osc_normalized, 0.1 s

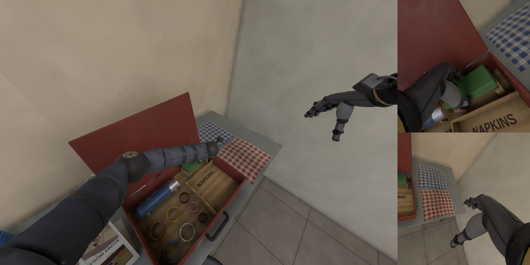R 449 -414 469, 0 0 -100, 100 0 0, 96, tips 15 -12 123, 21 106 124, 4 106 125, -13 107 122, -28 104 102. L 607 -4 109, 5 5 -100, -73 -68 -7, 33, tips 15 -13 124, 15 -78 125, 6 -45 62, -10 -43 56, -22 -42 51. Base. Head -3 42. Camera 134 -4 734, 74 -4 -67, -5 -100 0

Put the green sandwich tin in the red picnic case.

[0.000, 0.000, 0.000, 0.000, 0.000, 0.000, -1.00, 0.000, 0.000, 0.000, 0.000, 0.000, 0.000, 0.000, 0.000, 0.000, 0.000, 0.000, 0.000, 0.000, 0.000, 0.000, -0.002, -0.001, -0.007, 0.000, 0.000, 0.000, 0.62, 0.000, 0.000, 0.000, 0.000, 0.000, 0.000, 0.000, 0.000, 0.000, 0.000, 0.000, 0.000, 0.000, 0.000, 0.000, 0.000, 0.000, 0.000, 0.000, 0.000]
